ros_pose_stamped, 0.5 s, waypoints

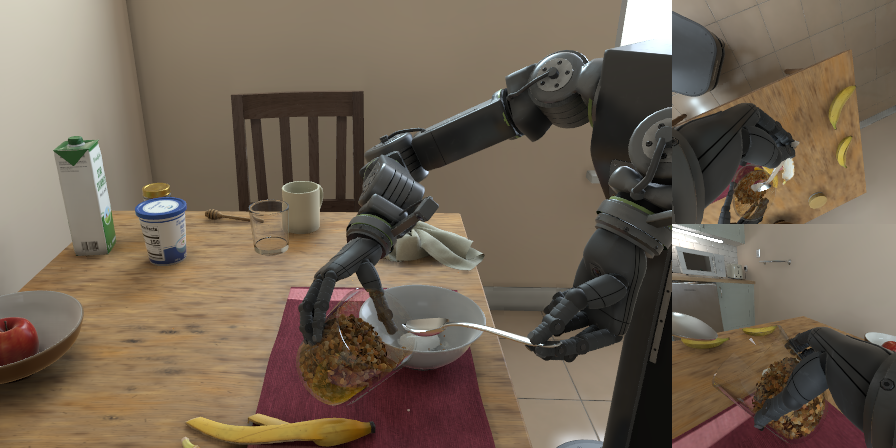R 564 -172 140, 31 55 -77, 95 -24 21, 81, tips 13 -13 102, 17 89 104, 3 88 105, -11 87 102, -24 79 90. L 550 54 234, 89 -35 -29, 23 -20 95, 0, tips 13 -35 104, 20 -42 105, 5 -45 105, -9 -36 47, -18 -35 43. Camera 970 274 539, -60 -70 -40, -75 66 -2
right_pose: {position: {x: 0.5636, y: -0.1720, z: 0.1403}, orientation: {x: -0.720, y: -0.606, z: -0.317, w: 0.118}}
right_gripper: {position: 0.0806}
right_thumb: {thumb_x: 0.0126, thumb_y: -0.0130, thumb_z: 0.1021}
right_index: {index_x: 0.0174, index_y: 0.0888, index_z: 0.1037}
right_middle: {middle_x: 0.0029, middle_y: 0.0884, middle_z: 0.1049}
right_ring: {ring_x: -0.0108, ring_y: 0.0868, ring_z: 0.1023}
right_little: {little_x: -0.0236, little_y: 0.0789, little_z: 0.0903}
left_pose: {position: {x: 0.5497, y: 0.0545, z: 0.2339}, orientation: {x: 0.685, y: 0.418, z: 0.361, w: 0.474}}
left_gripper: {position: 0.0000}
left_thumb: {thumb_x: 0.0128, thumb_y: -0.0349, thumb_z: 0.1038}
left_index: {index_x: 0.0197, index_y: -0.0421, index_z: 0.1053}
left_middle: {middle_x: 0.0051, middle_y: -0.0446, middle_z: 0.1047}
left_ring: {ring_x: -0.0086, ring_y: -0.0358, ring_z: 0.0468}
left_little: {little_x: -0.0183, little_y: -0.0350, little_z: 0.0426}

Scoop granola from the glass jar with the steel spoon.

right_pose: {position: {x: 0.5616, y: -0.1698, z: 0.1431}, orientation: {x: -0.719, y: -0.609, z: -0.314, w: 0.117}}
right_gripper: {position: 0.0749}
right_thumb: {thumb_x: 0.0136, thumb_y: 0.0340, thumb_z: 0.1021}
right_index: {index_x: 0.0165, index_y: 0.0559, index_z: 0.1057}
right_middle: {middle_x: 0.0039, middle_y: 0.0684, middle_z: 0.1050}
right_ring: {ring_x: -0.0102, ring_y: 0.0808, ring_z: 0.1033}
right_little: {little_x: -0.0227, little_y: 0.0764, little_z: 0.0916}
left_pose: {position: {x: 0.5502, y: 0.0542, z: 0.2336}, orientation: {x: 0.685, y: 0.418, z: 0.361, w: 0.475}}
left_thumb: {thumb_x: 0.0207, thumb_y: -0.0703, thumb_z: 0.0807}
left_index: {index_x: 0.0129, index_y: -0.0185, index_z: 0.0905}
left_middle: {middle_x: 0.0034, middle_y: -0.0249, middle_z: 0.0909}
left_ring: {ring_x: -0.0089, ring_y: -0.0352, ring_z: 0.0474}
left_little: {little_x: -0.0177, little_y: -0.0341, little_z: 0.0434}
